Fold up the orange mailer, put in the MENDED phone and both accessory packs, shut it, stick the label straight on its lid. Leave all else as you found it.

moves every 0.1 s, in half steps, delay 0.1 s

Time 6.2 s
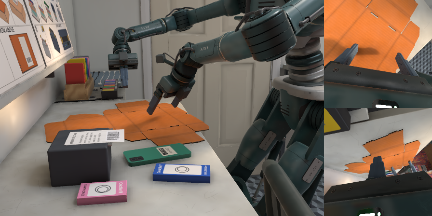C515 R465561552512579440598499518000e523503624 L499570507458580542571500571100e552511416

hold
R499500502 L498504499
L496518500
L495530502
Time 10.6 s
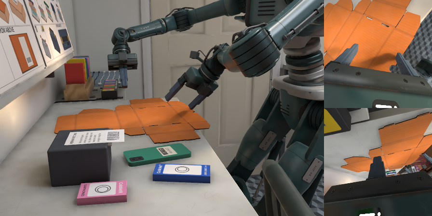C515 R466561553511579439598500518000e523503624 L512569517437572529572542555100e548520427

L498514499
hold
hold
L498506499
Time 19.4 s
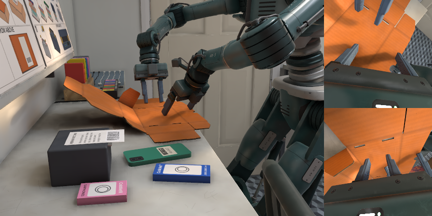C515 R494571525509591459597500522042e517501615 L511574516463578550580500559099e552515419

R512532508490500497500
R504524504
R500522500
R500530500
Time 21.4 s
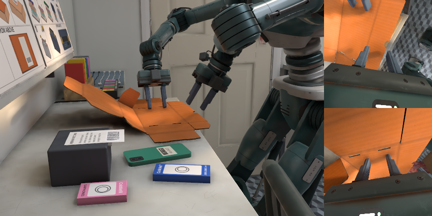C515 R496574526510588454597500522042e519503618 L526569509449586505583549526045e538507435

L511502492480506508500
hold
L498502499
hold
hold
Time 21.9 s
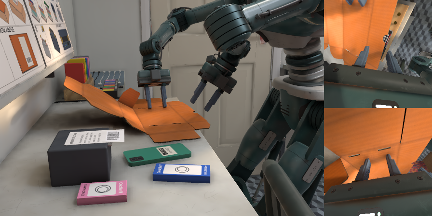C515 R496574526510588454597500522042e519503618 L528569508445584499582554519045e536507439

hold
hold
L497504501
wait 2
L496502498
hold
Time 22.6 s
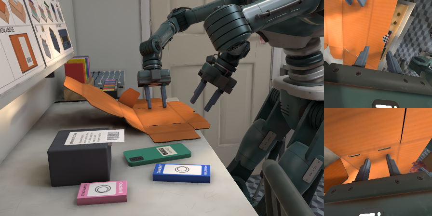C515 R496574526510588454597500522042e519503618 L528569508446584499582554520045e536508439

L492514498
L483536494e503504499
L473544491e504504493
L467534490
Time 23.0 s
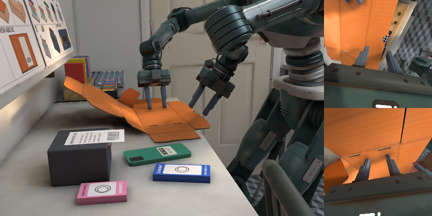C515 R496574526510588454597500522042e519503618 L526574508446584498582554520045e536508439

L472514493
L482490496
L486472497503502495496
L482462496508504488500
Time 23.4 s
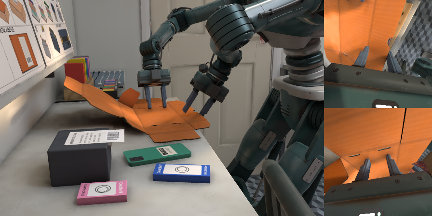C515 R496574526510588453597500522042e519503618 L522575506446584499583553519046e537508437

L476462495516506481489
L473466496521506475500
L469472496525504472492
L470480492523504471500
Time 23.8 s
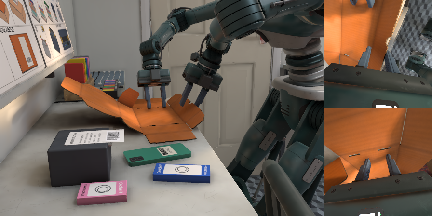C515 R495574526509588453598501521041e519503618 L519568505461591511591536521032e540500428

L470488489522502469493
L470492485522502469500
L472498484520500472494
L477506488516500477500
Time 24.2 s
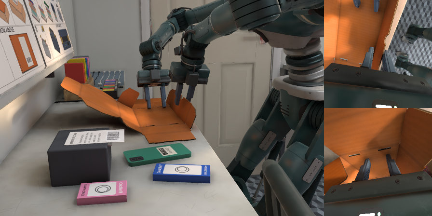C515 R495574526510588453598501521041e519503618 L514566503483595528597511522020e545496419

L483520498511500483495
L489536508e495516511
L495536511e491510513
Le494504508
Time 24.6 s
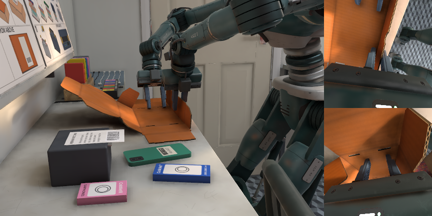C515 R495574526510588453598501522041e519503617 L512571504492594534597500523015e545499419

L499506502500500500485
L504502502
L504502502
hold
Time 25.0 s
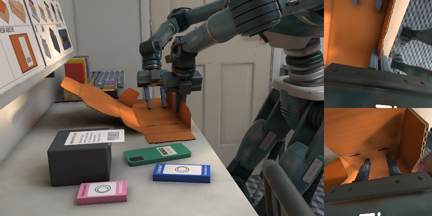C515 R495574526510588453598501522041e519503618 L512571504491594534597501522003e545499420

hold
hold
L502504501
L502506501
L502508501
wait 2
R505510507503500499460 L500508500500498496500
R505490513504500500500 L500508500500500496500
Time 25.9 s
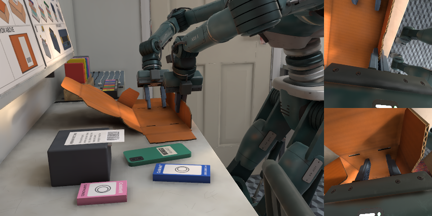C515 R495574526510588453598501522041e519503617 L512571504491594534598502522003e545499420

R498478530513502502500 L500508500499502497500
R491472545518504504500 L500508500
R493484568522502504500
R498494586522502504500e521468539
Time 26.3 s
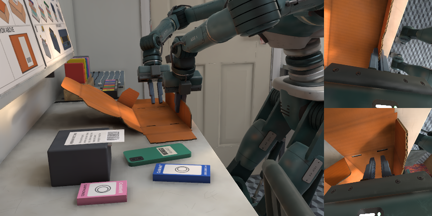C515 R495571532508591460598500521011e520500620 L512571504492594534598501520003e545499420

R501500597519502503500e529472545
R510500597514500503500
R538502577509500500500
R563500549504500500500 L500508500
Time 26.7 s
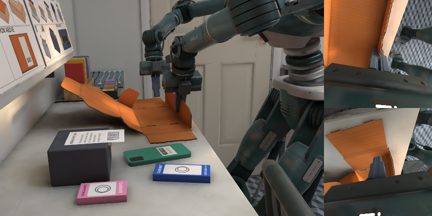C515 R496570551505596473598500520000e526494630 L512571504492594534598501520003e545499420

R567502513
R556500481
R534500454
R510500443
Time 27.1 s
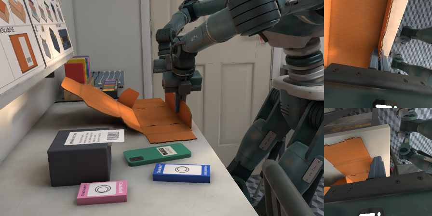C515 R508570556505597474598501520000e532494637 L512571504492594534598501520003e545499420

R479500456
R454500475498500499500
R442502478494500499500e478500473
R440502468492500498500e474502467
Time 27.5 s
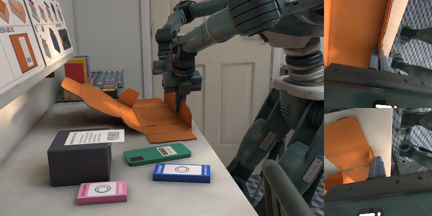C515 R506570547505596474598500520000e526495630 L512571504492594534598501520003e545499420

R450500453492500498500e472508462 L503508499501502498500
R467500441491500500500e472510457 L503508499
R493500434491500500500
R515502434492500498500
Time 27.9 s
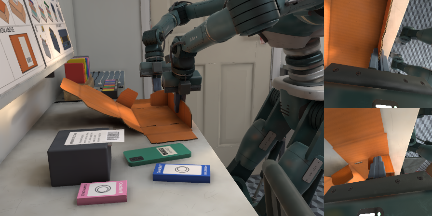C515 R496570536507594468598500520000e519497620 L512571504492594534598501521003e545498420

R536502442494500499500
R547500454496500500500
R535500475
hold
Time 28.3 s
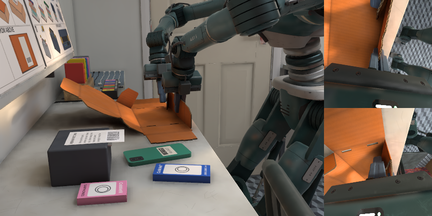C515 R502570525507593464598500520000e517499616 L512571504492594534598501521003e545499420

R504502500498500499500
hold
hold
R475490505
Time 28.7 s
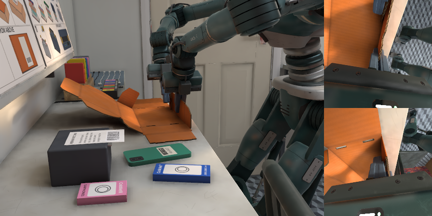C515 R504569524507593463598501520000e517499616 L512571504492594534598501520003e545499420

R454474513
R456446525
R475430541498500499500
R488444565490500497500 L500502500503500499500
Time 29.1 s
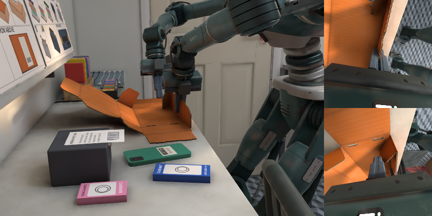C515 R497564527507593463598500520000e517496617 L512571504493594534598501520003e545499420

R494472589484500496500 L501496498506500501500
R497494601478500496500 L501490498509500500500
R498502604476500495500 L499484497511500501500
R495514605474500494500 L499484497511498501500
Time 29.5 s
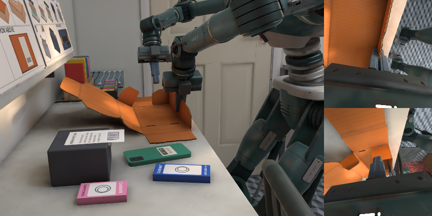C515 R495556544509588453598500520000e529494633 L512570504492593537598501519003e546499418

R492524601473500496500 L501486498509498500500
R491534594473500496500 L502492501506500501500
R492540583476500495500
R495554555484500496500e513510506
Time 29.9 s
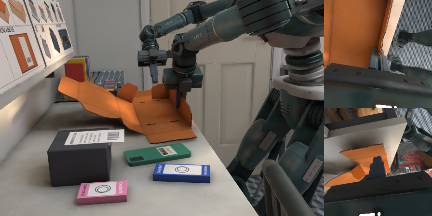C515 R493561567513575435598500520000e545497646 L512567504491590542598501520003e549498415

R497562528491500500500
R500554500
R504540482
R505522467
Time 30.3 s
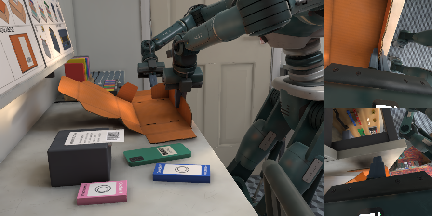C515 R493572573514571431598500519000e544499645 L512567504491590542598501520003e549498415

R509504460 L500502500501500498500
R508470457 L499508502499500497500
R507442459500500500500 L499514502495500497500
R508432453 L499514506495500497500
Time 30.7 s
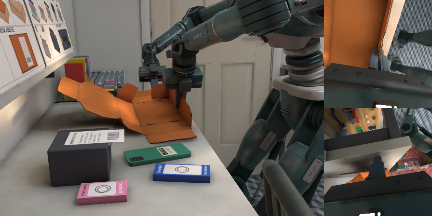C515 R494570564513571431598500519000e542499644 L512569503492592539598500520003e548499417

R511436445 L499514506496500500500
R513442437 L499514506496500500500
R511448432 L500514504495500497500
R510460429 L501512503
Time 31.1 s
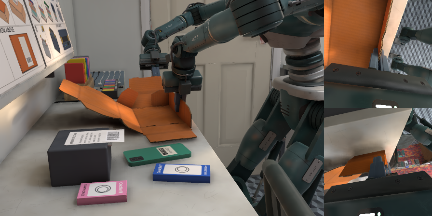C515 R497558554514571431598500520000e541497643 L512571504492593535598501520003e546499419

R513472428
R513484428e463494471
R510492434
R507496459
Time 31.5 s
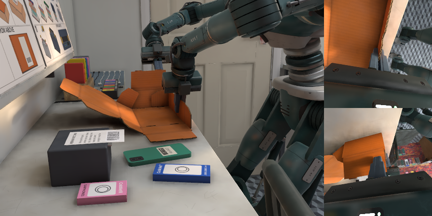C515 R500552539514571431598500520000e534496638 L512571504492593535598501520003e546499419

R503500486
hold
hold
R495504529
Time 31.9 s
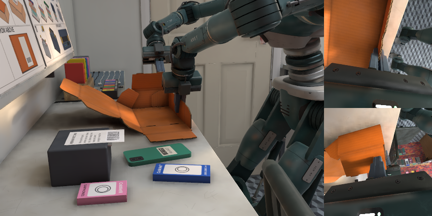C515 R501551534514571431598500520000e531496635 L512571504492593535598501520003e546499419

R491506558
R492512570
R497518565
R506524561
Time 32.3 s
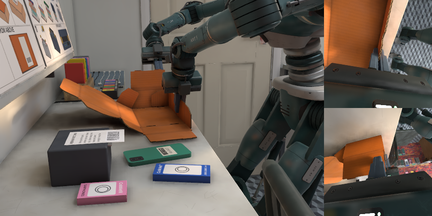C515 R499553545513571431598500520000e537496640 L512571504492593535598501520003e546499419

R519522552500500500530
R547510528503500499500
R567496500506498501500
R551490474517498502500
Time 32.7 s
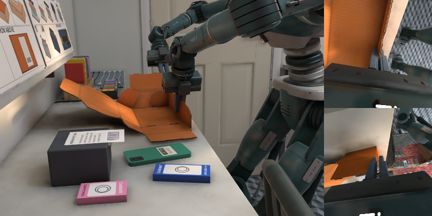C515 R506556554514572432598500520012e545495646 L512571504492593535598501520003e546499419

R519492456530500503500
R500492446535500506500
R496494445537498507500e418484440
R493498441532500507500
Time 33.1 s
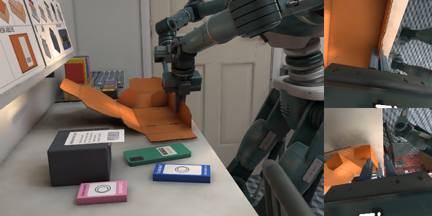C515 R511554543510587451598500521030e534493639 L512571504492593535598501520003e545499419

R489502437529500505500
R486518433517500502500
R484536432506500501500
R492550449
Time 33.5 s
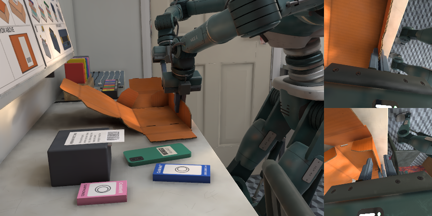C515 R509557531508593464598500521030e522492626 L512571504492593535598501520003e545499419

R499558466
R503562475
R504558478
R504536488
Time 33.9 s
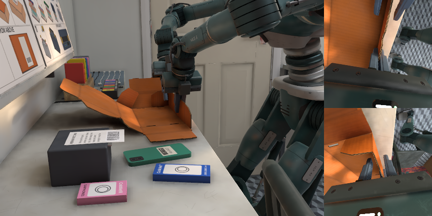C515 R509569523508593464598500521030e517499616 L512571504492593535598501520003e545499419

hold
R500500500
R500500500500500500470
hold
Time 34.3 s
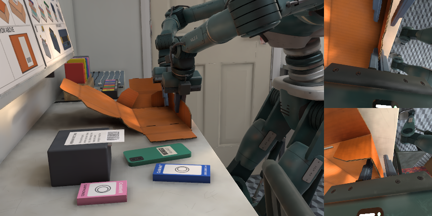C515 R509572522508593463598500521030e517501614 L512571504492594535598501520003e545499419

hold
hold
hold
hold
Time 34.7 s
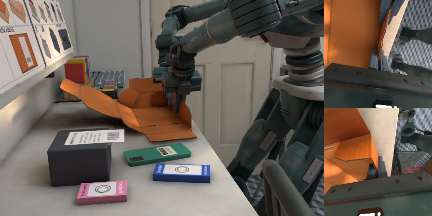C515 R509572522508593463598500521003e517501614 L512571504492594535598501520003e545499419

hold
R498502499
R498504499
hold
hold
L500500500500500500500
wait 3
L500500500500500500519
hold
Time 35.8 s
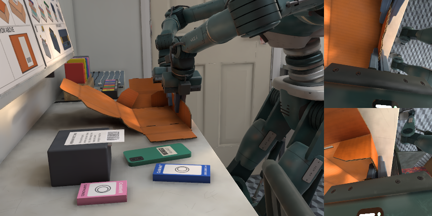C515 R509572522508593463598500521003e517501614 L512571504492594535598501521005e545499419

hold
hold
hold
hold
L500492496498500499500
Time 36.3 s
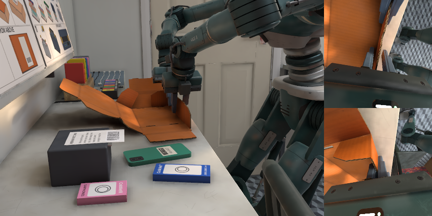C515 R509572522508593463598500521003e517501614 L512571504492594535598501520022e545499419

L502472487
L505452480
L507442477
L515448465496502498478
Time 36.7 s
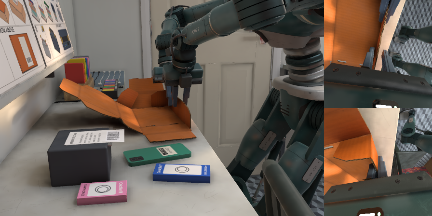C515 R509572522508593463598500521003e517501614 L513562501492594534598501521022e548494416

L530466444492500498500
L543488426488498496500
L544510424488498496500e553488452
L534528436492500498500e544496466
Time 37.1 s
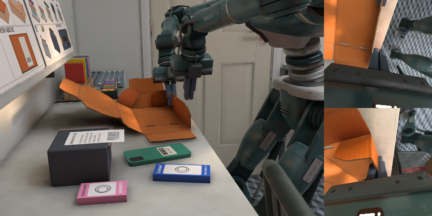C515 R509572522507593463598500521003e517501614 L520558489494596528598500521000e554491409

L517548453
L496554462
L472542466501500498500
L452524472503500499500
